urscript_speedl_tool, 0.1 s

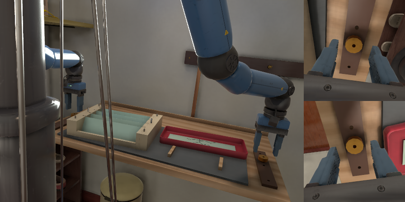R 433 335 730, 0 100 0, -95 0 30, 54. L -330 333 1007, 0 100 0, -94 0 35, 53. Base. Camera 390, 2 26 97, 100 -9 0

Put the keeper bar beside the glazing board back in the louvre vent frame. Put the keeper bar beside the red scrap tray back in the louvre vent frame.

speedl(in_tool([0.000, 0.000, 0.000, 0.00, 0.00, 0.00]), a=5) # right
rq_move(109) # right
speedl(in_tool([0.000, 0.000, 0.000, -0.01, -0.02, 0.01]), a=5) # left
rq_move(111) # left
set_base([0.000, 0.000, 0.00])
